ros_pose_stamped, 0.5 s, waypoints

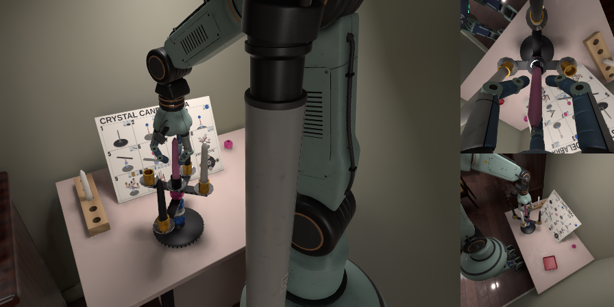R 360 47 291, 1 0 -100, 99 11 0, 32, tips 0 -23 147, 21 12 147, -21 12 147. Base. Camera -165 403 769, 54 -59 -59, -70 -71 7
pose: {position: {x: 0.3596, y: 0.0468, z: 0.2908}, orientation: {x: 0.667, y: 0.745, z: 0.001, w: 0.003}}
gripper: {position: 0.0318}
thumb: {thumb_x: 0.0000, thumb_y: -0.0232, thumb_z: 0.1469}
index: {index_x: 0.0210, index_y: 0.0119, index_z: 0.1472}
middle: {middle_x: -0.0210, middle_y: 0.0121, middle_z: 0.1471}
base: {forward: 0.0000, left: 0.0000, turn_left: 0.000}

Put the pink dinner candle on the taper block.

pose: {position: {x: 0.3597, y: 0.0468, z: 0.2910}, orientation: {x: 0.667, y: 0.745, z: 0.001, w: 0.003}}
gripper: {position: 0.0106}
thumb: {thumb_x: 0.0000, thumb_y: -0.0136, thumb_z: 0.1447}
index: {index_x: 0.0089, index_y: 0.0049, index_z: 0.1432}
middle: {middle_x: -0.0103, middle_y: 0.0057, middle_z: 0.1437}
